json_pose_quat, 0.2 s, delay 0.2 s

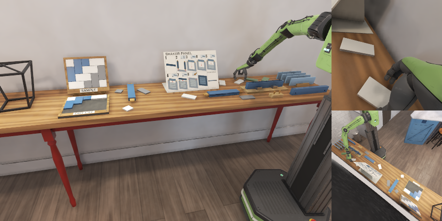R 190 -706 32, -4 9 -100, 72 -69 -9, 64, tips 15 7 124, 24 86 125, 7 86 125, -10 40 66. Base. Camera 870 840 628, -3 -86 -51, -100 3 2
{"arm": {"position": [0.190, -0.706, 0.032], "rotation": [0.049, -0.918, -0.392, 0.003], "gripper": 0.064, "thumb": [0.015, 0.007, 0.124], "index": [0.024, 0.086, 0.125], "middle": [0.007, 0.086, 0.125], "ring": [-0.010, 0.040, 0.066]}, "base": [0.000, 0.000, 0.000]}

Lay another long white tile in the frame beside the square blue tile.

{"arm": {"position": [0.188, -0.705, 0.016], "rotation": [0.005, -0.932, -0.363, 0.007], "index": [0.023, 0.087, 0.125], "ring": [-0.010, 0.040, 0.065]}}
